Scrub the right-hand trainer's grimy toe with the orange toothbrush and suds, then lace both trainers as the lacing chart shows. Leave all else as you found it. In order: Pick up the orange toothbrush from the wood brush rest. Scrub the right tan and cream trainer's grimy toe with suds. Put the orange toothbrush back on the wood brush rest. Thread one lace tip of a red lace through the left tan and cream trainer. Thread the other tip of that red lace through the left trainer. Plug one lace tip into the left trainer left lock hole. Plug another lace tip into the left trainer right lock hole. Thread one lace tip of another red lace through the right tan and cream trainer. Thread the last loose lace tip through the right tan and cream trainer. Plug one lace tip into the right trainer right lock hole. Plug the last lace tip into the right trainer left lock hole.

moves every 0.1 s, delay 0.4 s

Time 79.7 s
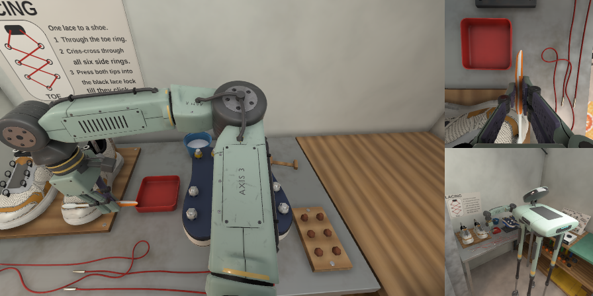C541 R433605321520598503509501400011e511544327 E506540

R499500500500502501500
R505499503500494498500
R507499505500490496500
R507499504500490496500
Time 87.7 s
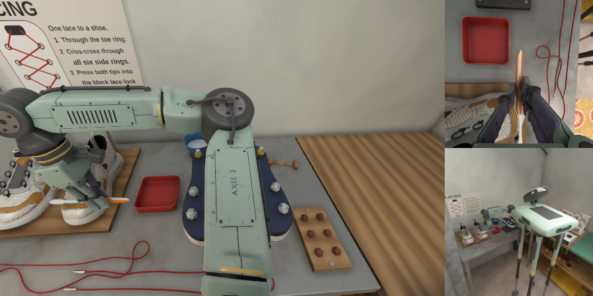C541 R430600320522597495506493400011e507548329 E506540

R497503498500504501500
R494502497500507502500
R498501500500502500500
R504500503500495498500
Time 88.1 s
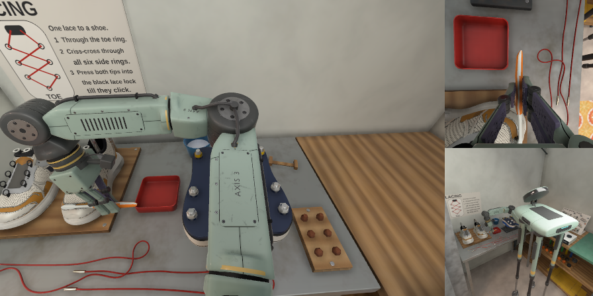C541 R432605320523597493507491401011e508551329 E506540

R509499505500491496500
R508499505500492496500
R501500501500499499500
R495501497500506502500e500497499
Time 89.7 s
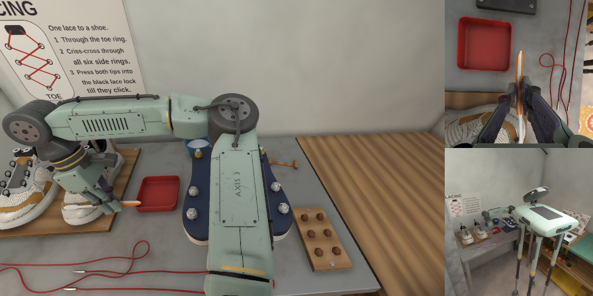C541 R434606321525597494511491401011e509551330 E506540

R508499505500491497500e500496499
R508499505500491497500
R502499501500498499500
R495501497500506501500
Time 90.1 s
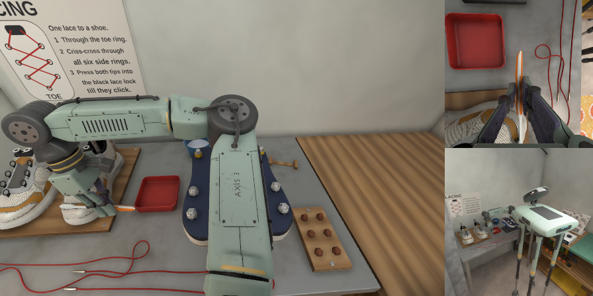C541 R431606319521597492502491400011e509552330 E506540

R491502495500509503500
R492502495500508503500
R499500499500502501500
R505499503500495498500
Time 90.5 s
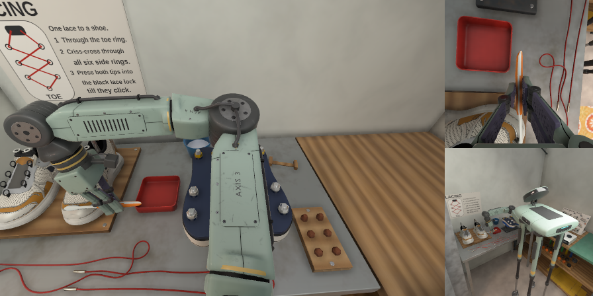C541 R434606321525597494512491401011e509551330 E506540

R508499505500491497500
R508499505500491497500
R502500501500498499500
R495501497500506502500e499497499
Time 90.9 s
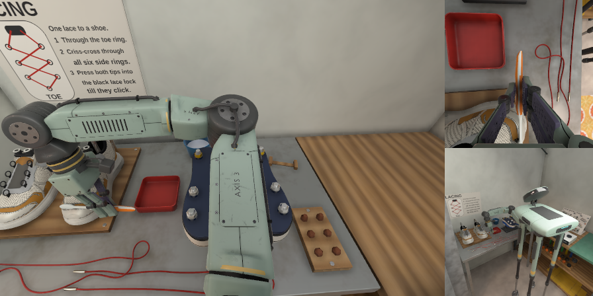C541 R431607319521597492502491400011e509552330 E506540

R491501495500509503500
R492501495500508503500
R499501499500502501500
R505500503500495498500
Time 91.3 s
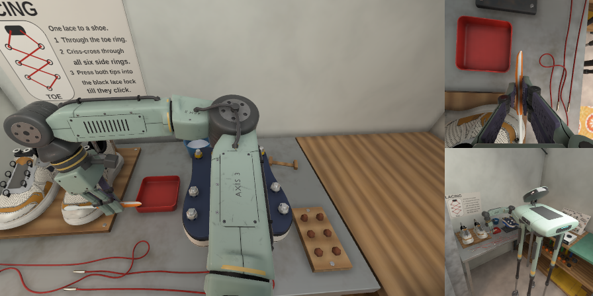C541 R434606321525597494511491401011e509552330 E506540

R509498505500491497500
R507498504500491497500
R502500501500498499500
R495502497500506501500
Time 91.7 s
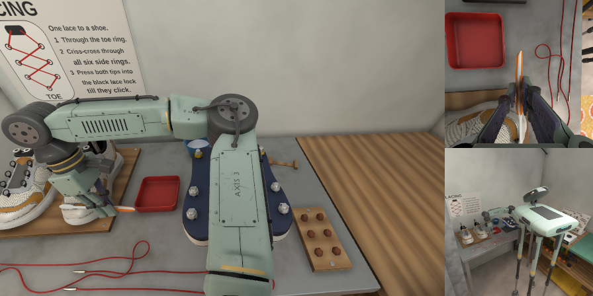C541 R431607319521597492502491400011e509551330 E506540

R492502495500509503500
R492501496500508503500
R498500499500502501500
R505499503500495498500
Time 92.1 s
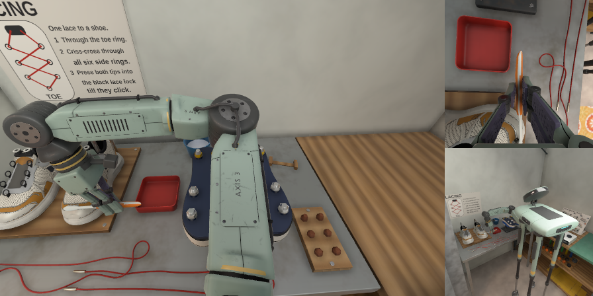C541 R434606321525597494512491401011e509551330 E506540

R509499505500491497500e501496499
R508499505500492497500
R501500501500499499500
R495501497500505502500
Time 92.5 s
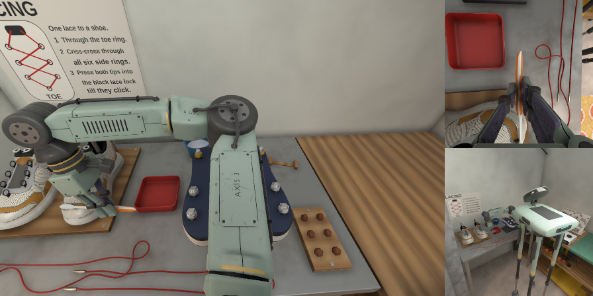C541 R431607319521597492502491400011e508552330 E506540

R492502495500509503500
R492501495500509503500
R498500499500502501500
R505499503500494498500
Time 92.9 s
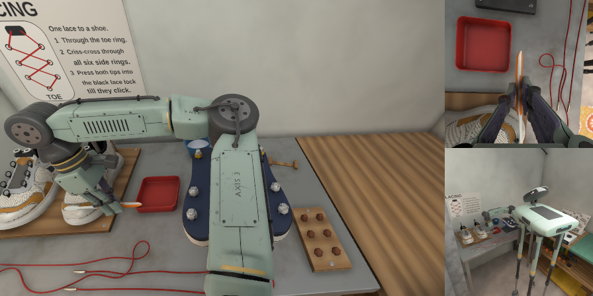C541 R434607321525597494511491401011e509551330 E506540

R509499505500491497500
R507499505500492497500
R501500501500498499500
R495501497500505502500e500497499
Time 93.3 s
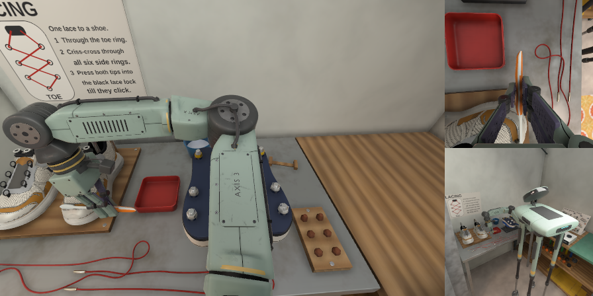C541 R431607319521597492502491400011e509552330 E506540

R492501495500509503500
R493501495500509503500
R498501498500502501500
R505500503500495498500
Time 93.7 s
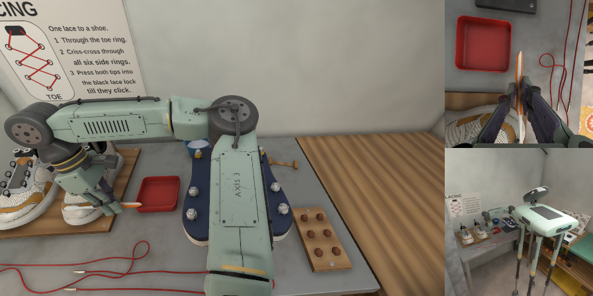C541 R434607321525597494511491401011e509552330 E506540

R508499505500491497500
R508498505500491497500
R502499501500498499500
R495501497500506502500
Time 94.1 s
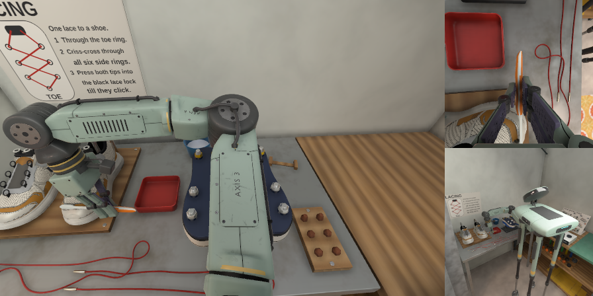C541 R432607319521597492502491400011e509551330 E506540

R491502495500509503500
R492502495500508503500
R498500499500502501500
R505499503500496499500
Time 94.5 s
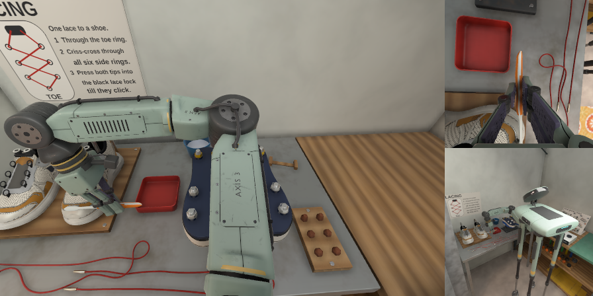C541 R434607320525597494511491401011e509552330 E506540

R505499503500495498500
hold
hold
R504499502500496499500e501497499
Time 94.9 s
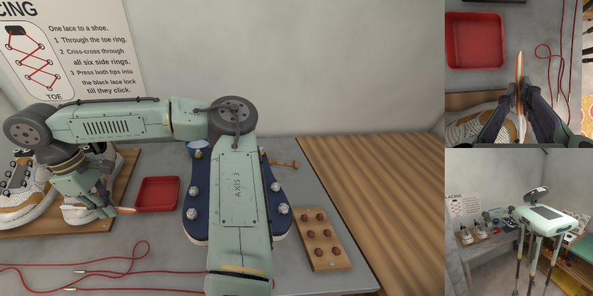C541 R432607319521597492502491400011e509552330 E506540

R506499504500493498500e501494498
R501500501500499499500e500497499
R495501497500506502500
R492502495500509503500
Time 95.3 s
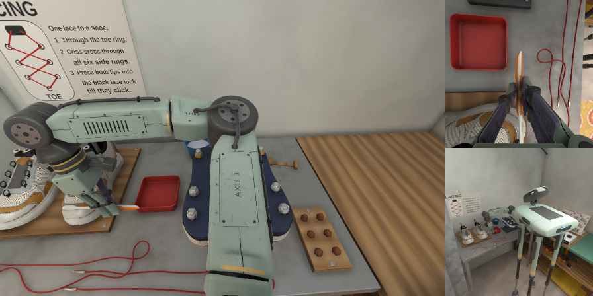C541 R433607320523597493506491401011e509552330 E506540

R493502495500508503500
R498501499500502501500
R505499503500495498500
R508498505500491497500
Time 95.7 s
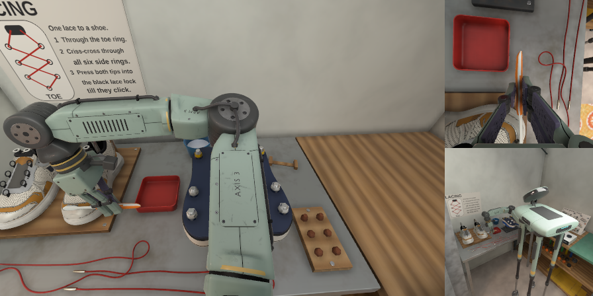C541 R433607320524597493508491401011e509551330 E506540

R508499505500491497500
R502500501500498499500
R495501497500506502500
R491502495500509503500
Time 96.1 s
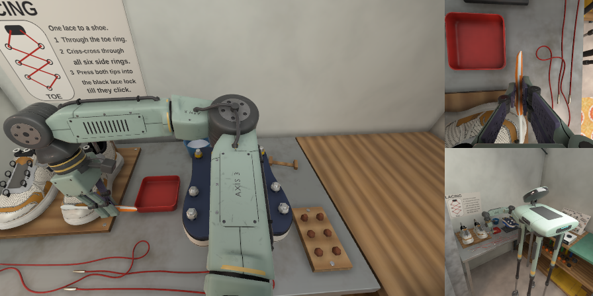C541 R432607319522597492503491400011e509551330 E506540

R492502495500508503500
R498500499500502501500
R505499503500495498500
R509498505500491497500e501496499
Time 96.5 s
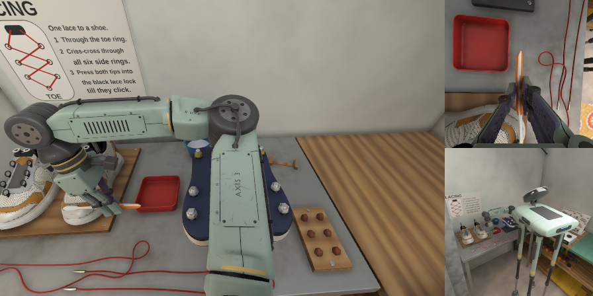C541 R434607320524597493509491401011e509552330 E506540

R508499505500492497500e500496499
R502500501500498499500e500497499
R495501497500505502500
R491501495500509503500
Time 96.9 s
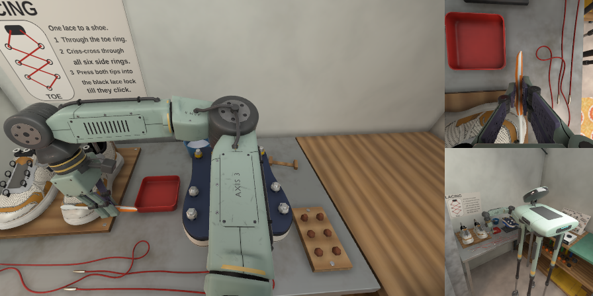C541 R432607319522597492505491401011e509552330 E506540

R492502495500509503500
R499501499500502501500
R505499503500495498500
R508499505500491497500
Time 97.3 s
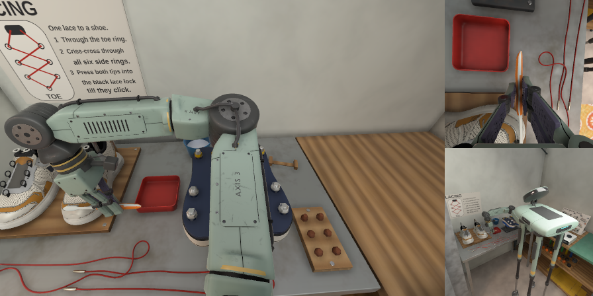C541 R433607320524597493508491401011e509551330 E506540

R507499504500491497500
R502500501500498499500
R495501497500506501500
R492502495500509503500
